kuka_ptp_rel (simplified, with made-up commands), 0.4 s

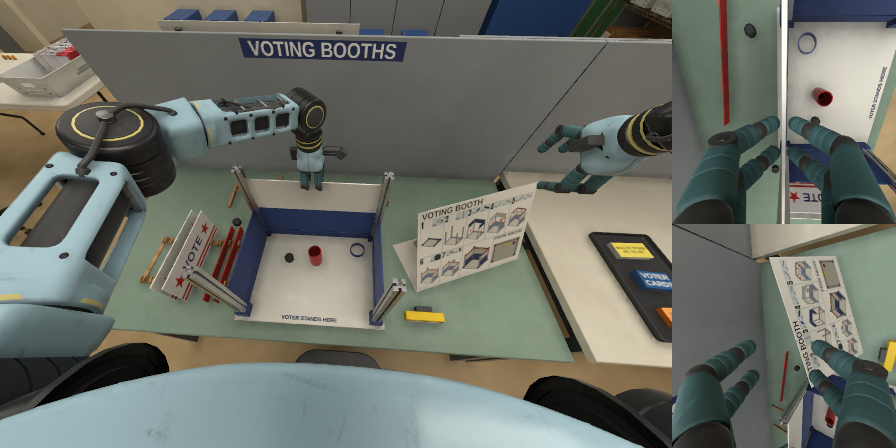R joints 113 89 -97 119 -101 79 32, 488 -398 478, 52 -7 -85, -85 0 -52, 56, tips 19 -37 131, 19 36 131, -19 36 131, -19 -36 131. L joints 94 17 -108 64 100 -76 46, 577 98 304, 2 0 -100, -100 0 -2, 8, tips 19 12 130, 19 -12 130, -19 -12 131, -19 12 130. Torso joints 810. Base. Camera 125 3 778, 55 4 -83, 7 -100 0

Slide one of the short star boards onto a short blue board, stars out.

R: PTP_REL {A1 0.01, A2 0.04, A3 0.00, A4 0.05, A5 -0.01, A6 0.01, A7 0.01}
R: GRIP(56.9)
L: PTP_REL {A1 1.21, A2 0.51, A3 0.57, A4 0.73, A5 0.43, A6 -1.24, A7 0.12}
L: GRIP(14.8)
